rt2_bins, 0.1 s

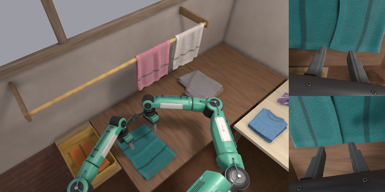R 596 -199 119, -29 9 -95, 96 1 -29, 41. L 588 -19 117, -30 -9 -95, -95 -1 30, 38. Base. Camera 50 234 1258, 53 -37 -76, -61 -79 -4

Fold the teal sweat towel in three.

0 133 128 132 127 118 128 157 133 128 133 129 117 128 167 128 128 128
